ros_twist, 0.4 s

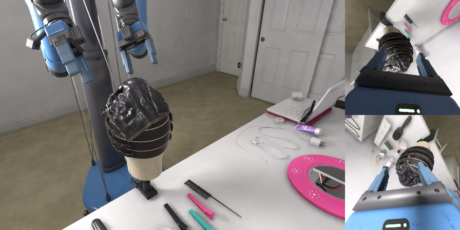R 546 -257 1146, 59 3 -81, -70 51 -50, 80. L 524 -63 1130, 54 -12 -83, 71 59 38, 80. Camera 1114 -410 1297, -70 55 -46, 63 77 -3

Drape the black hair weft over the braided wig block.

right_twist: {linear: {x: -0.070, y: -0.076, z: 0.071}, angular: {x: -0.02, y: -0.13, z: -0.01}}
right_gripper: {position: 0.094}
left_twist: {linear: {x: -0.014, y: 0.075, z: 0.109}, angular: {x: -0.04, y: -0.11, z: 0.01}}
left_gripper: {position: 0.094}
